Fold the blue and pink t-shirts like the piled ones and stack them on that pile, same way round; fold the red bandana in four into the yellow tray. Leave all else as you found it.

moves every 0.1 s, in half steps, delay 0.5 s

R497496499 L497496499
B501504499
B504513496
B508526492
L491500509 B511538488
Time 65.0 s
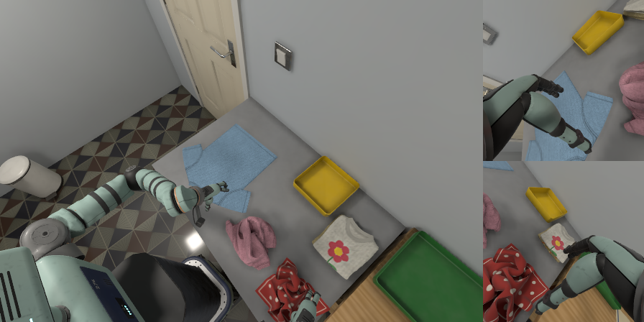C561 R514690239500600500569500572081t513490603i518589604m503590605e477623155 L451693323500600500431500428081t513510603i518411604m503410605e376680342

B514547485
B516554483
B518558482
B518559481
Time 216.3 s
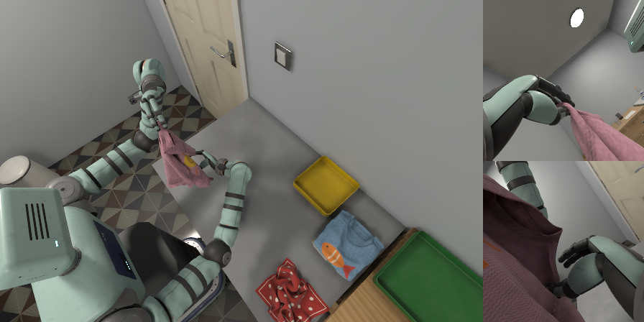C561 R424682356404504473473500596038t513514604i518565605m503565605e451696276 L432608343532550420481586547000t511457601i521455605m502452605e385669375

hold
hold
hold
hold
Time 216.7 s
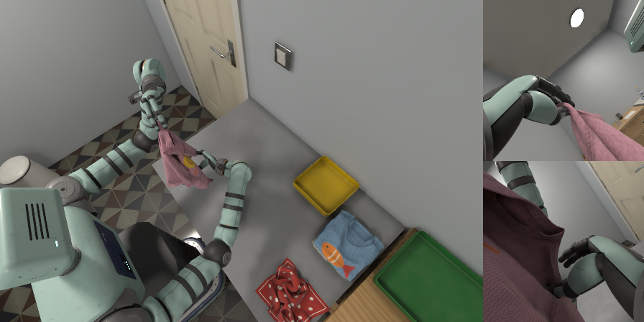C561 R424682356404504473473500596038t513514604i518565605m503565605e451696276 L432608343532550420481586547000t511457601i521455605m502452605e385669375

hold
hold
hold
hold
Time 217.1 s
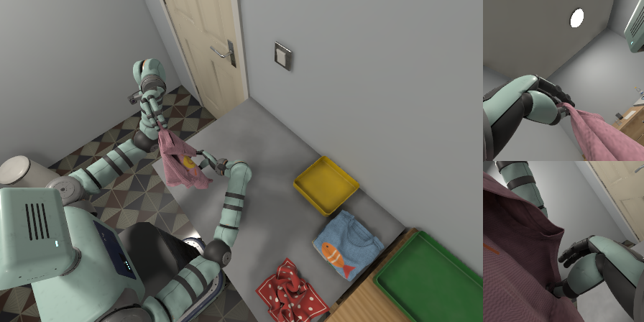C561 R424682356404504473473500596038t513514604i518565605m503565605e451696276 L432608343532550420481586547000t511457601i521455605m502452605e385669375

R494492497i500499500m500499500
R489488497t500501500i500500501
R487486498t500505500i500497500m500498500
R487488498t500502500i500498500
R491490496t500504499i500497499
R494492497t500499500i500499500
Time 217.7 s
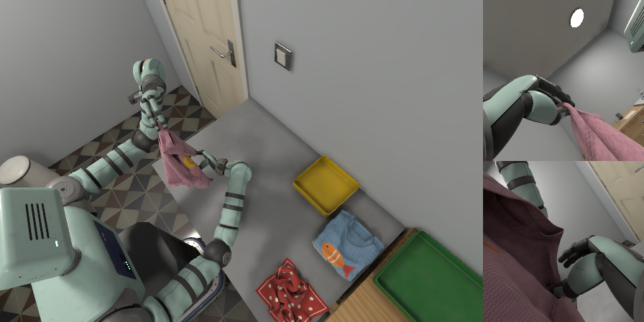C561 R424682356404504474474500596038t513514604i518565605m503565605e451696276 L432608343532550420481586547000t511457601i521455605m502452605e385669375

Ri500501500
R498496497i500501500
Rt500502500i500498500m500497500
Rt500504500i500497500m500499500
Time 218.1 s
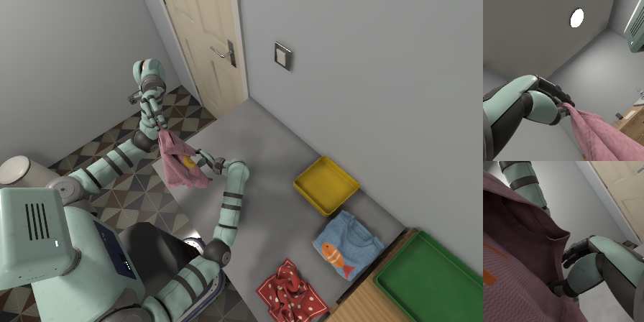C561 R422680356404504473473500596033t513517605i518563605m503563605e451696276 L432608343532550420481586547000t511457601i521455605m502452605e385669375

Rt500502500i500498500m500498500
Rt500504500i500498500m500498500
Rt500502500i500498500m500497500
Rt500503500m500499500
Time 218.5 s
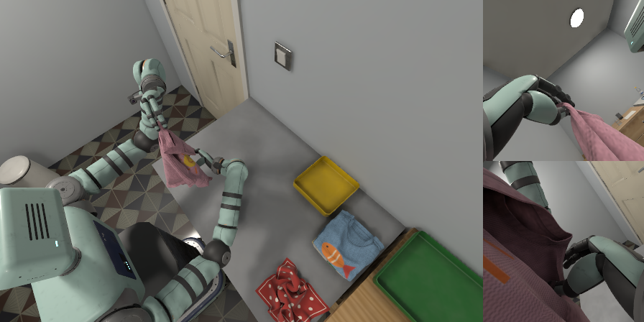C561 R421679356404504473473500596034t513516604i518563605m503563605e451696276 L432608343532550420481586547000t511457601i521455605m502452605e385669375

Rt500508498i500494499m500497499
Rt500501500i500499500m500498500
Rt500507498i500495499m500497499
Rt500498501i500500501m500499501
Rt500502500i500498500m500499500
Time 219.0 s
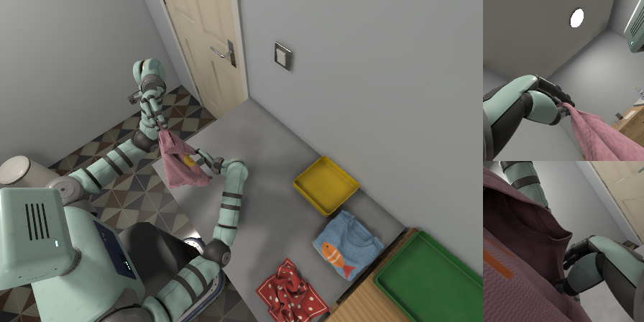C561 R421679356404504473473500596025t513521604i518559605m503559605e451696276 L432608343532550420481586547000t511457601i521455605m502452605e385669375

Rt501507498i500495498m500497499
Rt501513496i500491497m500495498
Rt501516495i500490497m500494498
Rt501514494i499491497m500494498
Rt502515493i499490496m500494498
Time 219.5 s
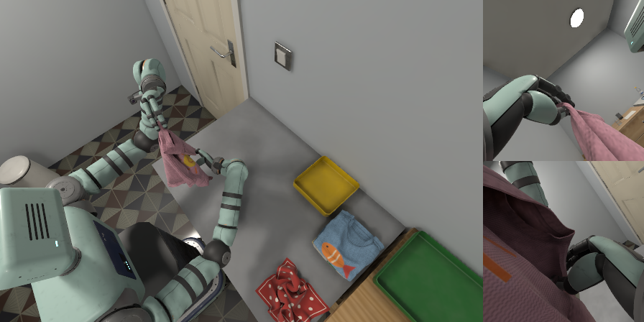C561 R421679356404504473473500596018t513525604i518555605m503557605e451696276 L432608343532550420481586547000t511457601i521455605m502452605e385669375

Rt502515493i499488496m500495499
Rt502515493i500488495m500495499
Rt502516493i500486495
Rt502517492i499485494m500495499
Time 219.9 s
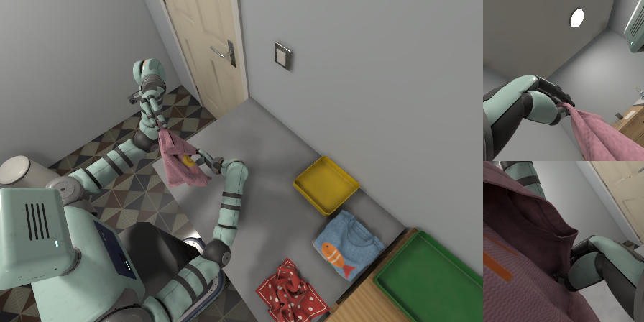C561 R421679356404504473473500596001t514536601i518548603m503551603e451696276 L432608343532550420481586547000t511457601i521455605m502452605e385669375

hold
Ri499484493m501495498
Rt504517491i501483493
hold
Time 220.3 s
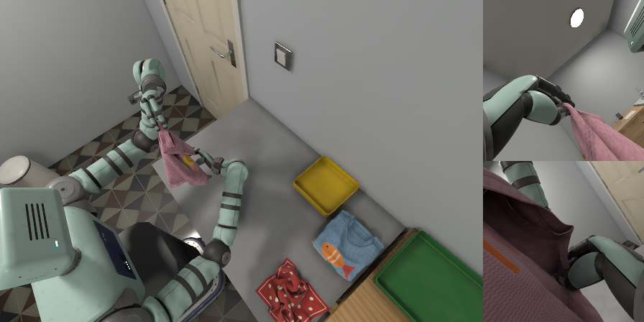C561 R421679356404504473473500596000t514537601i518549604m503547603e451696276 L432608343532550420481586547000t511457601i521455605m502452605e385669375

Rt503518491
hold
hold
Rm500495498
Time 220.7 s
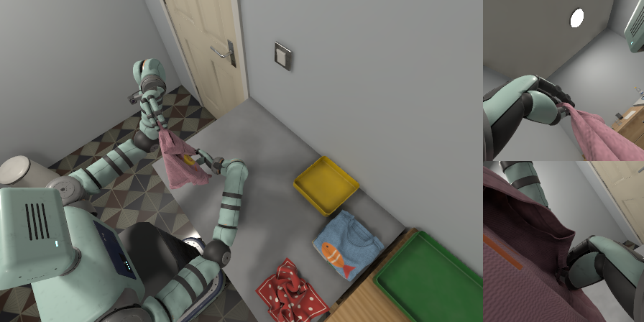C561 R421679356404504473473500596000t512538601i516549604m503546603e451696276 L432608343532550420481586547000t511457601i521455605m502452605e385669375

hold
Ri502482493
hold
Rt503519491i501482492
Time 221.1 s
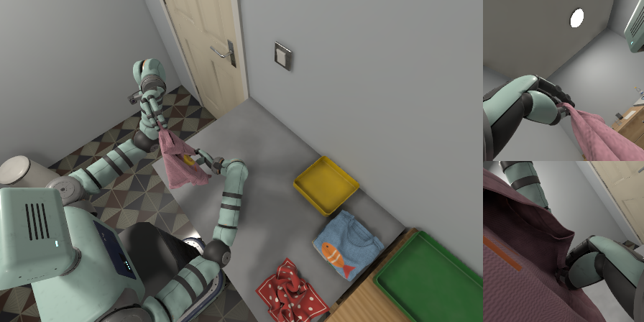C561 R421679356404504473473500596000t512538601i514549605m504546603e451696276 L432608343532550420481586547000t511457601i521455605m502452605e385669375

Rm501494498
hold
Ri501482492
Rt505519490
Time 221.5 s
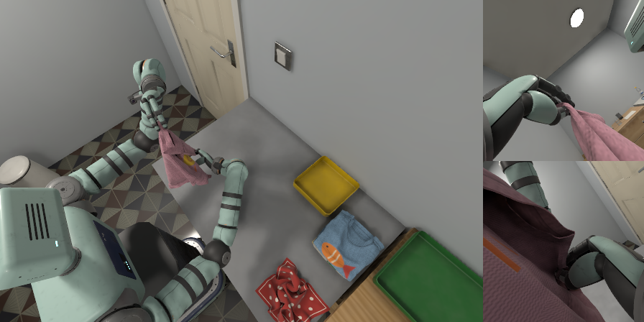C561 R421679356404504473473500596000t514538601i518548605m503545603e451696276 L432608343532550420481586547000t511457601i521455605m502452605e385669375

Rm500494497
hold
hold
Rt505519490
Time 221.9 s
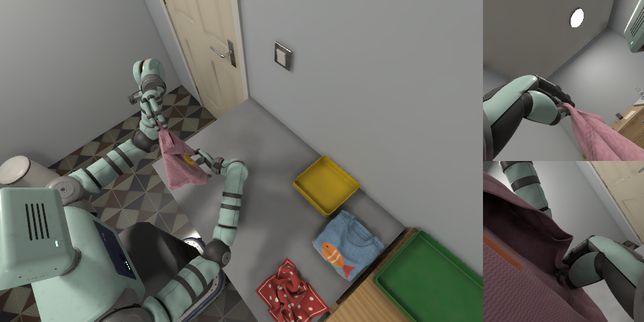C561 R421679356404504473473500596000t511539601i515548605m504545604e451696276 L432608343532550420481586547000t511457601i521455605m502452605e385669375

hold
hold
hold
hold
hold
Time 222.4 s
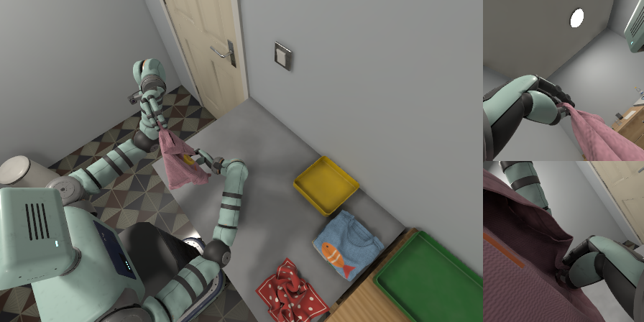C561 R421679356404504473473500596000t511538601i514548605m503545604e451696276 L432608343532550420481587547000t511457601i521455605m502452605e385669375

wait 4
R507494492500504496500 L495498503498496501500
R517492486502508492500 L490498510497490504500
R523490483503510489500 L487498514498486505500
R524488482502510487500 L485498515497486506500
R526486481501510486500 L485500518497486506500e483514510
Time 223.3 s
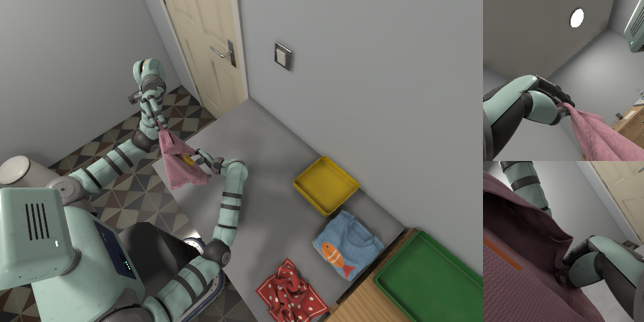C561 R421679356404504473473500596000t511538602i514548605m503545604e451696276 L432608343532550420481586547000t511457601i521455605m502452605e385669375

R527486483501512486500 L484502520497484506500
R529484482501514486500 L484502520495482507500
R530482479503514485500 L484502520495482507500
R531482478502514483500 L482504521496480509500
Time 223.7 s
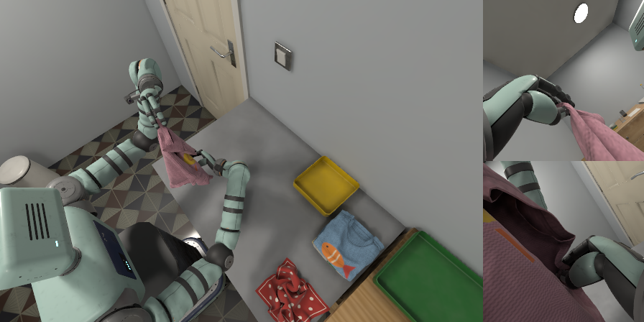C561 R425679354403510479479501598000t511538602i514548605m503545604e455697271 L430608346536550421475587543000t511457601i521455605m502452605e381671378

R531480478502514483500 L482504521496480509500
R531478478503516480500 L482506521494480510500
R533476477503516480500 L483506523494478510500
R533474477503516480500 L483508523494476510500
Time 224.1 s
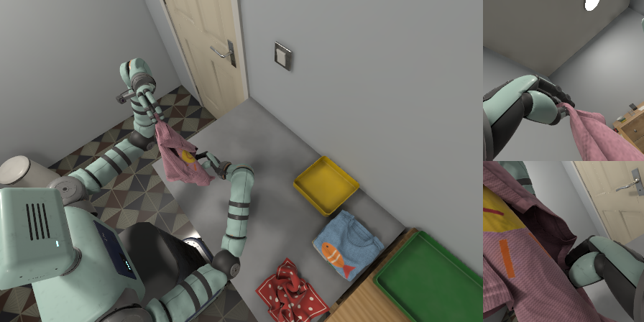C561 R431676351403522489489502599000t511538602i514548605m503545604e461696266 L427609351544549425465586536000t511457601i521455605m502452605e375674381

R531472478502518478500 L483508523494476510500
R530470479502518478500 L485508522494476510500
R530470479504518477500 L484510520494474510500e465510508
R530468479504520477500 L486512519495474512500e465510508
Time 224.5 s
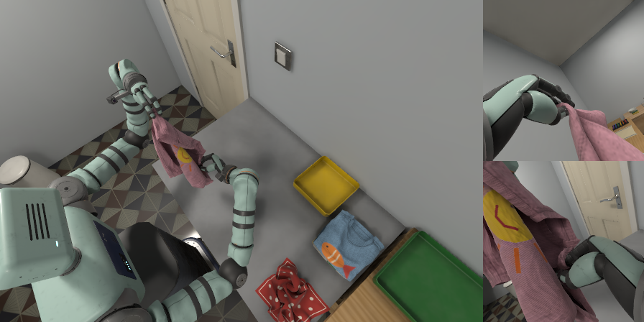C561 R439673347406535501501501600000t511538602i514548605m503545604e467694259 L424611357551550430454585527000t511457601i521455605m502452605e367677385

R527468478504520477500 L489512517493474513500
R525468479504520477500 L491512517492474511500
R523466483503520476500 L491512517494474510500
R521464484503518476500 L492512514495474512500
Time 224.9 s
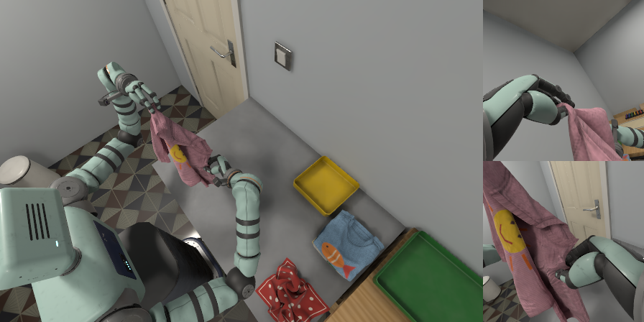C561 R446668343414550514515498599000t511538602i514548605m503545604e472689253 L421614363560551438444582513000t511457601i521455605m502453605e358679388

R518462483504518477500 L493514513493472513500
R518460483504520477500e511470491 L493516513493472513500
R519460485503520476500 L492518511495474512500e471500502
R517458486501520477500 L494520510494474510500
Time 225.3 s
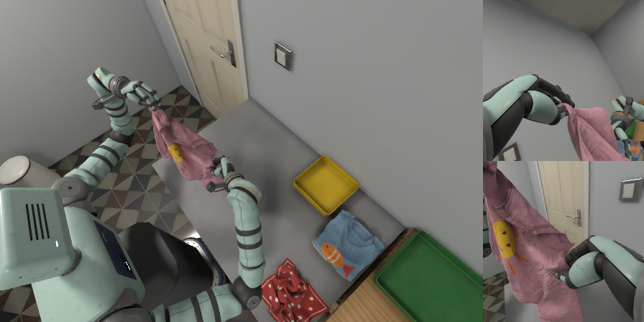C561 R453662339428563528529492595000t511538602i514548605m503545604e477683247 L419617368567554448436577497000t511457601i521455605m502453605e349680390

R517456486502520478500 L495520512492474511500
R516456487504518477500 L497520511493476513500
R513456486504518477500 L496522509495476512500
R511454487503518480500 L497522506494476510500
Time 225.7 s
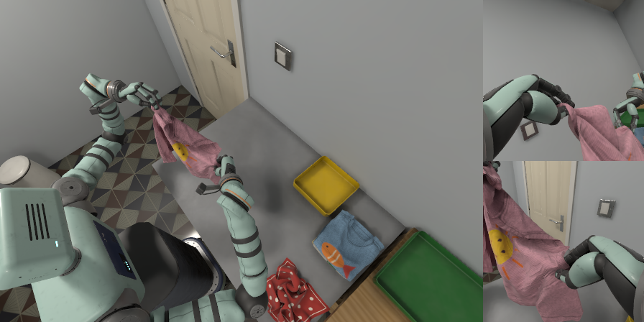C561 R457655337443573537539485591000t511538602i514548605m503545604e480677245 L418621371571558459432571481000t511457601i521455605m502453605e342679391

R510454490503518480500 L497522506494476510500
R509456491503516480500 L497522506496478509500i495515493
R509456491503516480500 L498522505496480509500e489492501
R507458492502516483500 L498520505494480510500
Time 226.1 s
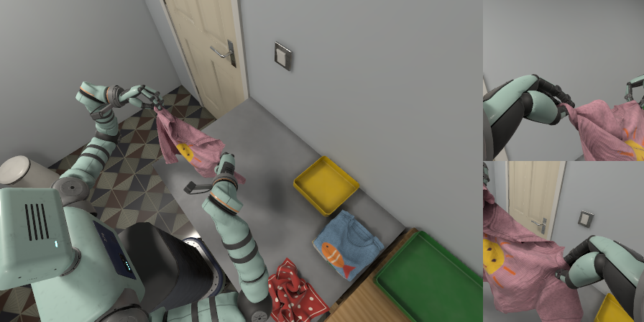C561 R462645334465581546550475583000t511538602i514548605m503545603e483665242 L417627375572563471431562463000t511457601i521455605m502453605e333677392

R507460492502514483500 L499520503496480509500
R505460493502514483500e496470509 L499518503498482508500
R502462492501514486500e495472512 L501518502495484507500
R502464495502512487500 L500518500495484507500
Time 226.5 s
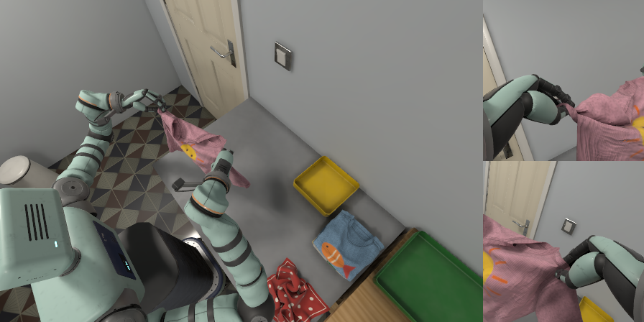C561 R465637333481584551555466576000t511538602i514548605m503545603e483658242 L417632377572566480434556450000t511457601i521455605m502453605e329675392

R502466495502510487500 L500516500497486506500
R502468495502510487500 L502514499497488506500
R502472495501508490500 L502512499498488505500
R500482496502504495500 L499504498499492503500
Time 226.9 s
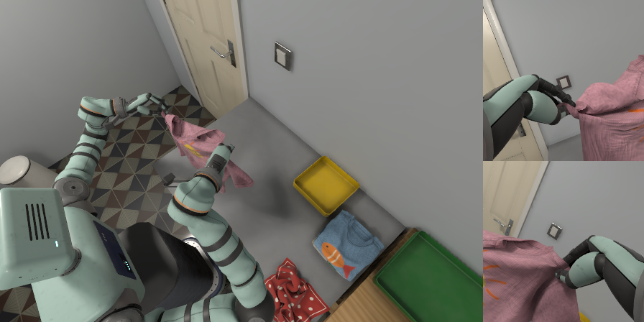C561 R467629332499585553558458569000t511538602i514548605m503545603e483650243 L417637379570570488439550439000t512457601i522456605m503453605e326672393

R500492496501502497500
hold
hold
hold
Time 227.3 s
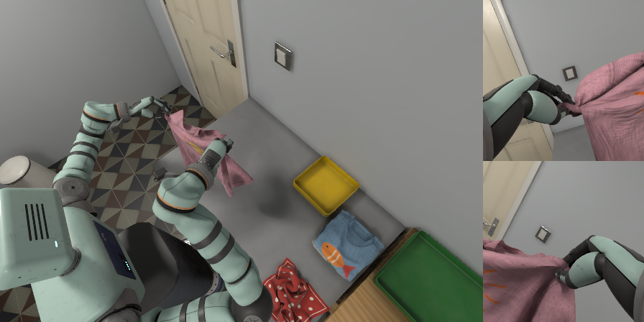C561 R468622331511584553560451564000t511538602i514548605m503545603e482643245 L417642380567574493444545431000t512457601i522456605m503453605e325669393

R498498497
L500498496
R498500497 L502498495
hold
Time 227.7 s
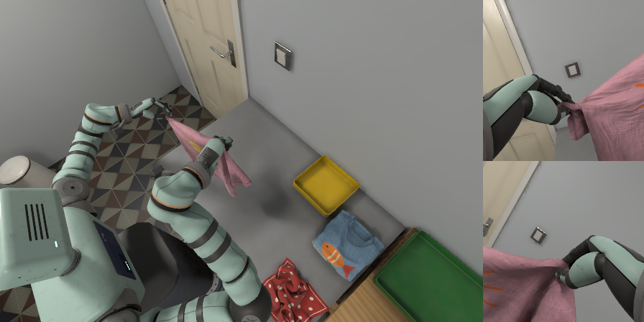C561 R469620331515583553560450562000t511538602i514548605m503545603e482641245 L417643380567574495446544429000t512457601i522456605m503453605e324668393

hold
hold
L498496497
hold
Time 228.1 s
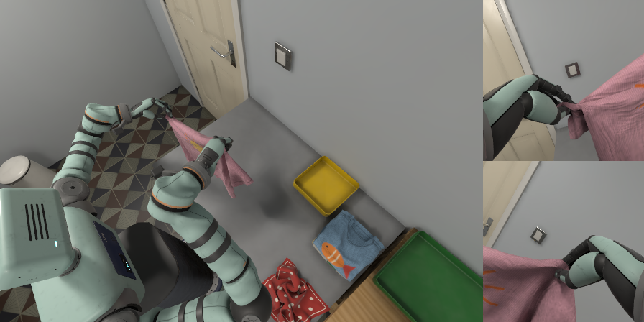C561 R469620331515583553560450562000t511538602i514548605m503545603e482642245 L417643380567574495445544429000t512457601i522456605m503453605e325668393

hold
hold
B500501500
B503509500
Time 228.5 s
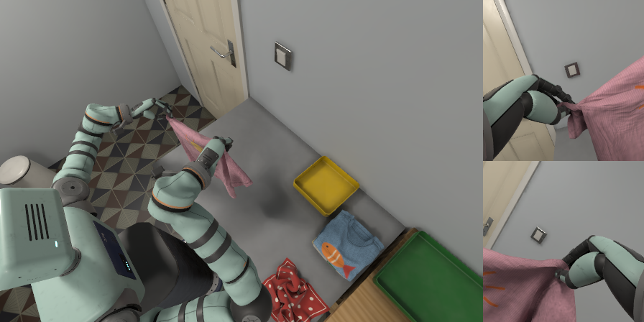C561 R469620331515583553560450562000t511538602i514548605m503545603e482642245 L418643380567574495445544429000t512457601i522456605m503453605e325668393

B509523500
B514536499
B516544499
B516544499
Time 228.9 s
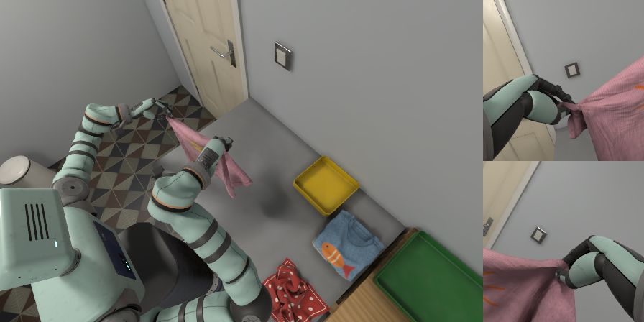C561 R468620331515583553560450562000t511538602i514548605m503545603e482642245 L418643380567574495445544429000t512457601i522456605m503453605e325668393

B514537499
B510524499
hold
hold
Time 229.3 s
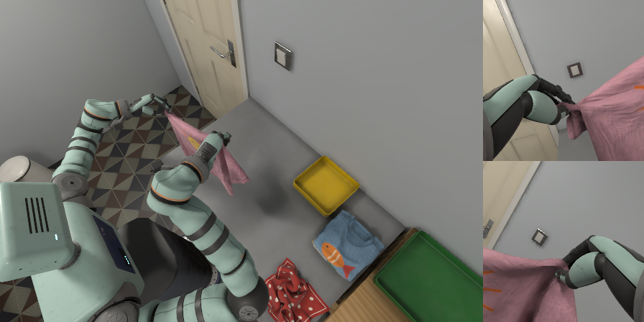C561 R466620341514583554560450562000t511538602i514548605m503545603e477642259 L415642390566575495445544429000t512457601i522456605m503453605e320668407

hold
hold
hold
hold
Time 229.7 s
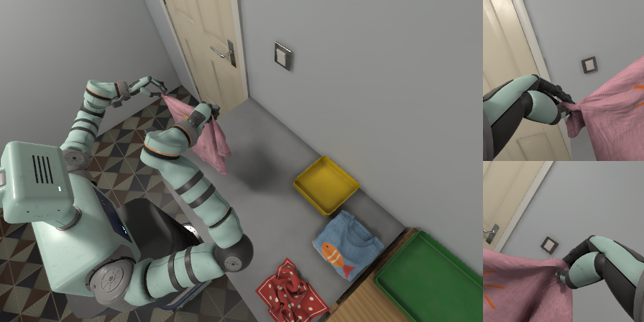C561 R460621358515584553560450563000t511538602i514548605m503545603e474642269 L409643407567574494445544429000t512457601i522456605m503453605e318667420

hold
hold
hold
hold
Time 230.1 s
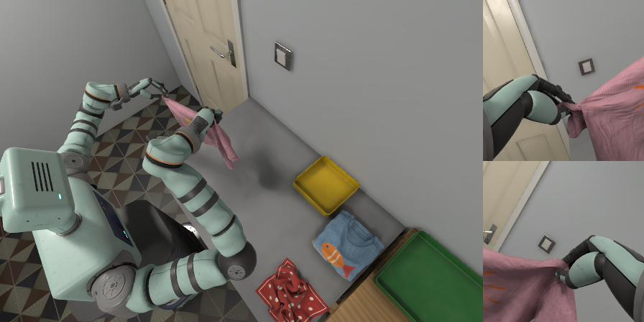C561 R461620354515583554560449562000t511538602i514548605m503545603e474642269 L411642403567574495445544429000t512457601i522456605m503453605e317667419

hold
hold
hold
hold
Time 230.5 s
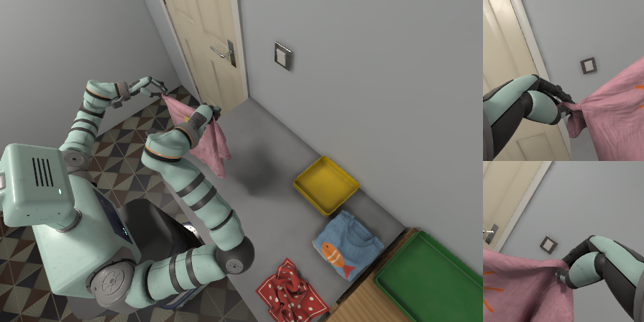C561 R461620356515583553560450562000t511538602i514548605m503545603e474642270 L410643405567574494445544429000t512457601i522456605m503453605e317668419

hold
hold
hold
hold
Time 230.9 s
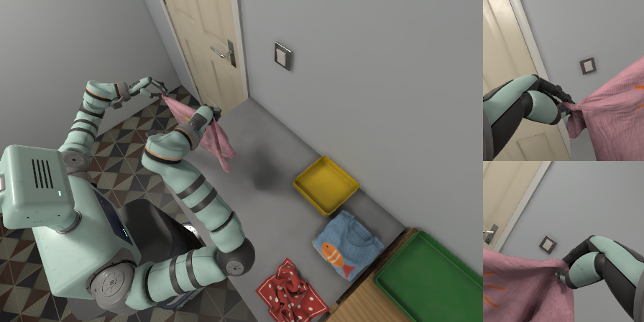C561 R461620356515583553560450562000t511538602i514548605m503545603e474642270 L410643405567574494445544429000t512457601i522456605m503453605e317668419

hold
hold
hold
hold
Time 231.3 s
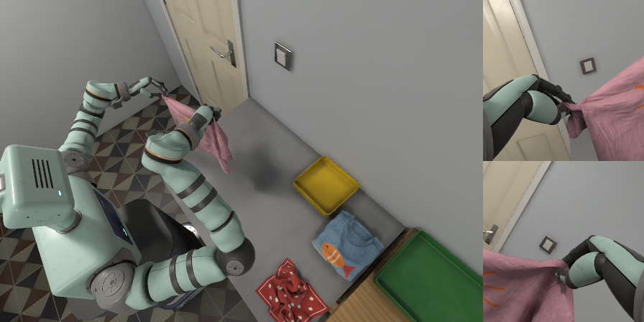C561 R461620356515583553560450562000t511538602i514548605m503545603e474642270 L410643405567574495445544429000t512457601i522456605m503453605e317668419

hold
hold
hold
hold
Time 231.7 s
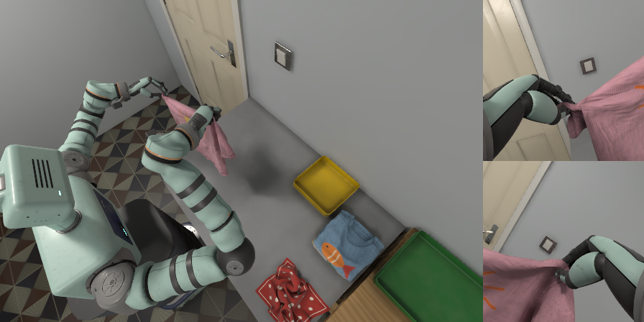C561 R461620356515583553560450562000t511538602i514548605m503545603e474642270 L410643405567574494445544429000t512457601i522456605m503453605e317668419

hold
hold
hold
hold
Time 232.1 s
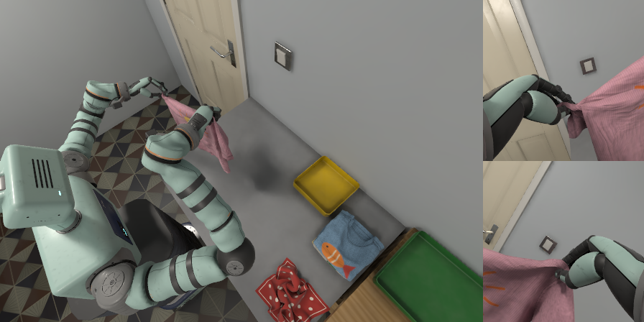C561 R461620356515583553560450562000t511538602i514548605m503545603e474642270 L410643405567574494445544429000t512457601i522456605m503453605e317668419

hold
hold
hold
hold
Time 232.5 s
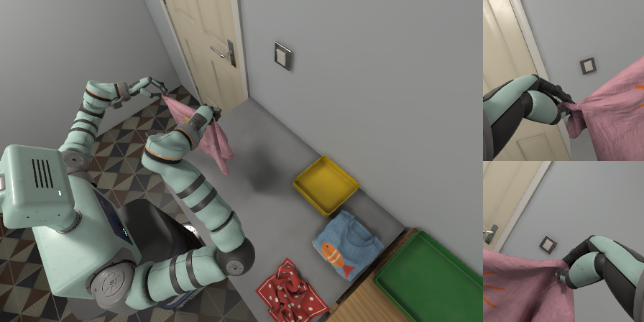C561 R461620356515583553560450562000t511538602i514548605m503545603e474642270 L410643405567574494445544429000t512457601i522456605m503453605e317668419

hold
hold
hold
R518502499502502495500 L525504504505504497500
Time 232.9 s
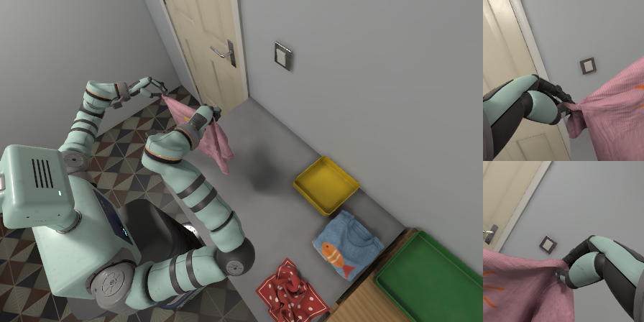C561 R461620356515583553560450562000t511538602i514548605m503545603e474642270 L410643405567574494445544429000t512457601i522456605m503453605e317668419

R538510502503502489500 L551512510509508495500
R550514504503502489500 L562516513511510496500
R550514504502504487500 L563518515511510496500
R549512505504504486500 L562518516512510493500
R546514504506504485500 L559516515512512493500
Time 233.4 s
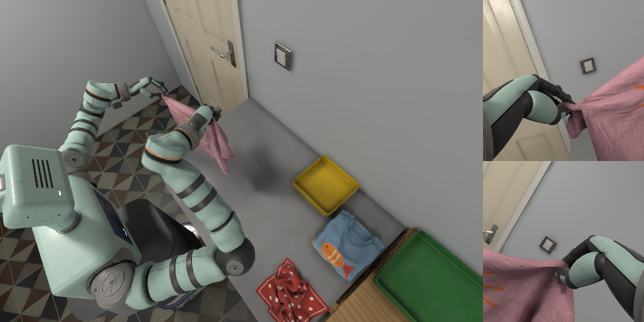C561 R462621356516583553559449562000t511538602i514548605m503545603e474643269 L412643405567574495445545430000t512457601i522456605m503453605e319669419

R545514507506504485500 L560518517512512493500
R547516511504504486500 L561520519512512493500
R547520515503504485500 L558522523514512492500
R545520516505504484500 L557522524514512492500
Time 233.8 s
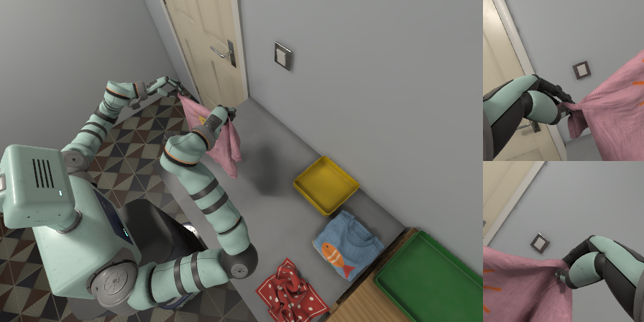C561 R474624358525580554556442560000t511538602i514548605m503545603e475650268 L427648409569572495441553439000t512457601i522456605m503453605e330678417

R545520519505504484500 L553522525514512492500
R542520522506504485500 L550524529514510492500
R542522527505502488500 L549524535510506492500
R547522531506502490500 L548526537507502492500
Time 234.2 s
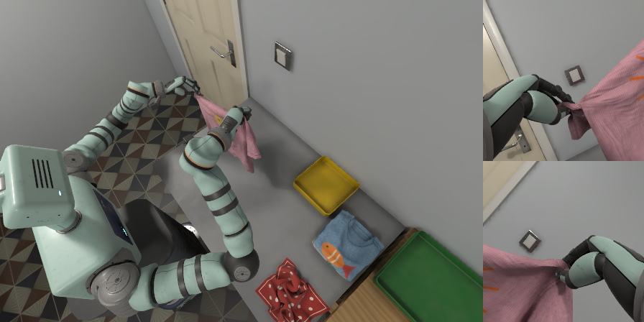C561 R485629360535575556551435556000t511538602i514548605m503545603e475656266 L440653414572569495438561450000t512457601i522456605m503453605e338684414

R551524538507502492500 L550526541507500492500
R553526542507500492500 L554526543507500492500
R553526542507500492500 L554528543507498492500
R550526541507500492500 L548528542507498492500
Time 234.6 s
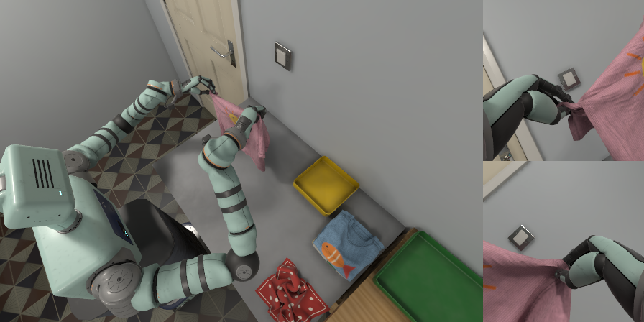C561 R495634366544569557545428553000t511538602i514548605m503545603e475662267 L453659420575566496438568461000t512457601i522456604m503453605e344687412

R544528538507500492500 L543530536505500493500
R535530531508500493500 L533532530505500493500
R521532518508500493500 L520532519505498493500
R507536505 L507536508503498494500e509510491
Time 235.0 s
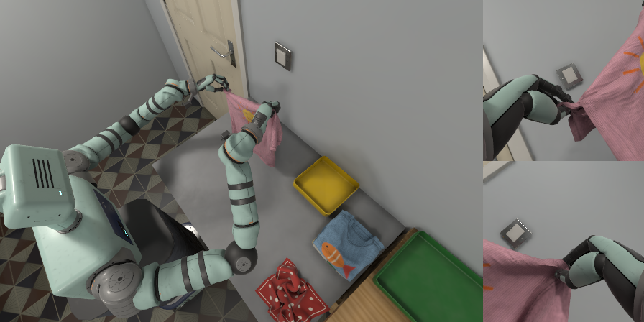C561 R508640375548564560540423550000t511538602i514548605m503545603e473666272 L465666430579562499442573464000t512457601i522456604m503453605e352687410

R487542489 L487542489500500500500e491530489
R470544475497500504500 L469546474497500504500
R461544467496500505500 L460544465496500505500
R457544464497500506500e499534466 L457540464494500506500
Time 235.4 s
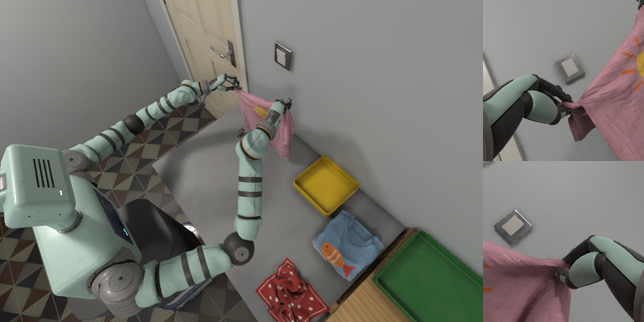C561 R516646382551559562537419546000t511538602i514548605m503545603e472668277 L473673437581558501445577467000t512457601i522456604m503453605e356685409

R457542464495500507500e499530466 L460538465495500507500
R458538466494500506500 L464536468495500507500
R458534466494500506500 L462534469493500508500
R457532464495500507500 L462530469493500508500
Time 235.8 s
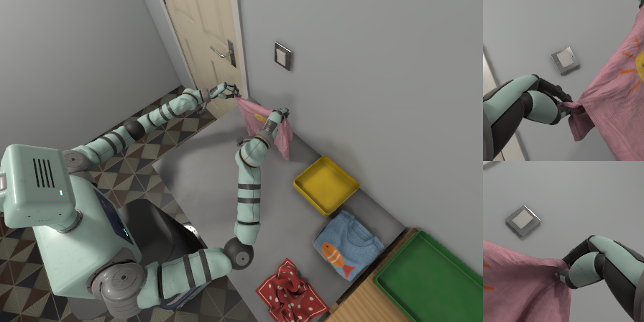C561 R512656379551559562537420547000t511538602i514548605m503545603e471676274 L469683434581558501445577466000t512457601i522456604m503453605e354692407

R455532463497500506500 L462530469494500506500
R455534463496500505500 L464530468494502506500
R456536465494500506500 L465530469495502507500
R457536464494500506500e492522473 L466532471496500509500
